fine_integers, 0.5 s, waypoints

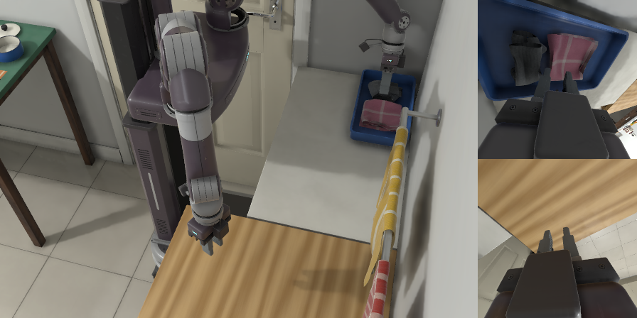R 212 -500 952, 0 -1 -100, -41 -91 1, 24. L 561 246 877, 1 -35 -94, -1 -94 35, 28. Base. Camera 504 -1157 2070, -20 63 -75, 96 26 -4
21222,-50017,95239,30644,-6610,58,2382,56099,24642,87675,27866,-85,121,2796,0,0,0

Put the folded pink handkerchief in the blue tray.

21194,-50031,95230,30655,-6612,56,2382,48059,22267,93582,30120,-68,-685,8791,-1,-15,-4
